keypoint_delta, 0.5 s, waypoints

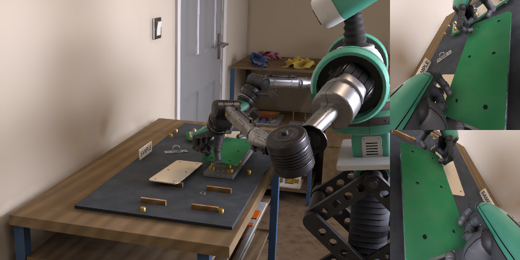R 125 544 1904, -7 100 -4, -83 -8 -55, 30, tips 16 16 107, 16 78 107, 7 43 74, -10 41 66, -21 39 60. L 55 544 1681, -4 100 7, 38 8 -92, 29, tips 16 -16 107, 16 -78 108, 7 -43 74, -10 -41 66, -21 -40 59. Base. Camera 600, 0 26 97, 100 -1 0

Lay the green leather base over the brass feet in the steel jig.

R500512495486498491511500508t506502498i500500500m500500500r500500499l500500500 L504513504499500505502501497t506497497i500500500m500500500r500500500l500500500 B500500500
